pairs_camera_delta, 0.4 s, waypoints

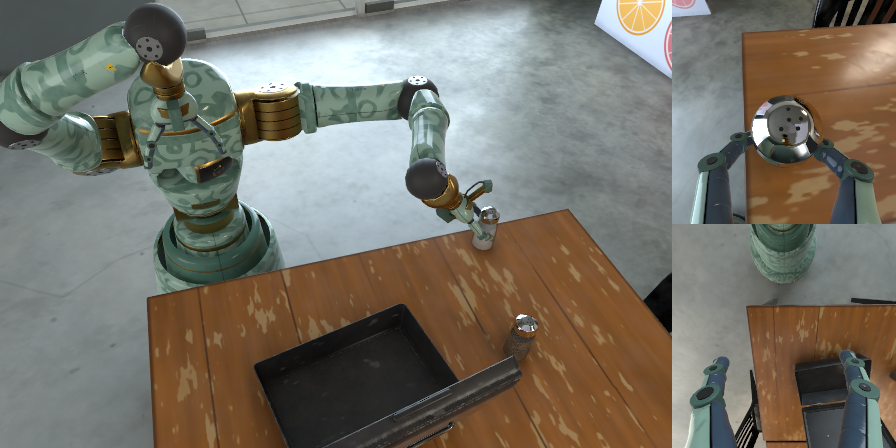R -202 -92 749, 0 69 72, 95 -23 22, 83, tips 0 -50 96, 0 49 97. L 267 7 990, 71 46 54, 6 72 -69, 32, tips 0 22 96, 0 -21 96. Camera 1509, 0 -70 -72

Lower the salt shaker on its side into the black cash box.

R: position x=+0 y=+0 z=+0 | L: position x=-6 y=-12 z=-25 rotation rx=-1.1 ry=-1.6 rz=+1.2 grip=-16 thumb thumb_x=+0 thumb_y=-20 thumb_z=-7 index index_x=+0 index_y=+27 index_z=-11
